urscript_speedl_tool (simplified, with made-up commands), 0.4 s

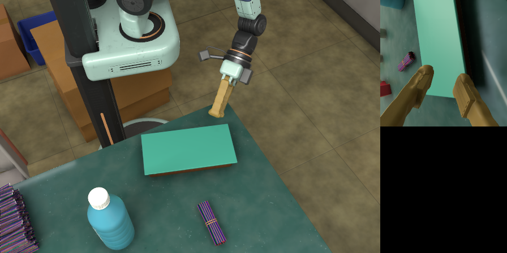R 70 723 521, -35 63 -69, 28 78 56, 26. Camera 803, 0 84 55, 100 0 0

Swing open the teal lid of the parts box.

speedl(in_tool([0.000, 0.010, 0.008, 0.00, 0.00, 0.00]), a=5)
rq_move(189)
